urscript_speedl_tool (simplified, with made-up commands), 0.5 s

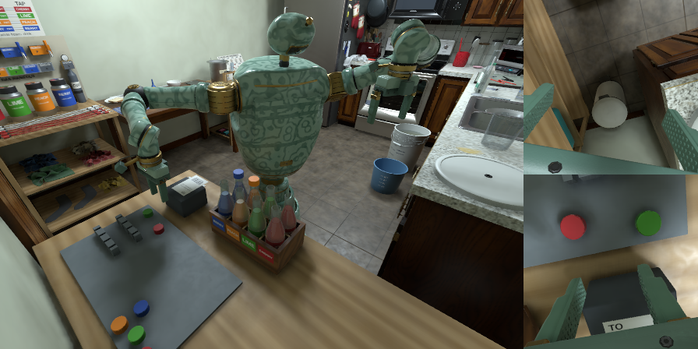R -343 503 643, -2 100 -3, -77 0 63, 54. L 385 266 723, 0 100 0, 94 0 34, 110. Base. Camera 615, 0 55 83, 100 0 0

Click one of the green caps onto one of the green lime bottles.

right: speedl(in_tool([0.054, 0.103, 0.077, -0.01, -0.07, -0.03]), a=5)
right: rq_move(130)
left: speedl(in_tool([0.000, 0.000, 0.000, 0.00, 0.00, 0.00]), a=5)
left: rq_move(0)
set_base([0.000, 0.000, 0.000])
